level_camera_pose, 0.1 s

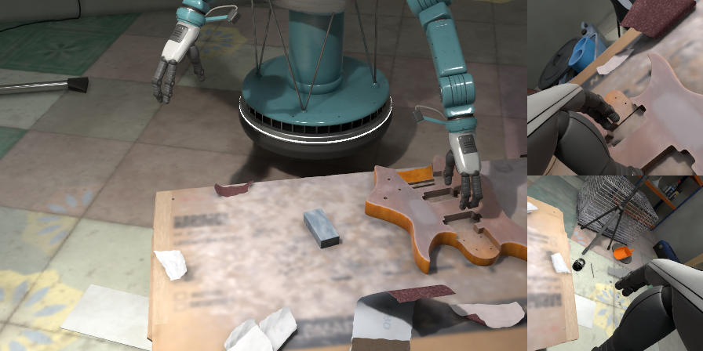R -198 699 1265, 0 100 0, -62 0 -78, 96, tips 15 -12 123, 21 106 124, 4 106 125. L 397 898 1122, -2 100 5, -24 -5 97, 66, tips 15 -6 124, 21 -87 125, 4 -88 125. Camera 1229, -2 60 80, 100 3 0
R450675566500600500438500422096t500500500i500500500m500500500 L599725530498600505476495597066t500500500i500500500m500500500

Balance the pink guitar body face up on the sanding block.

L599725530499600505476495597065t500498500i500502500m500502500
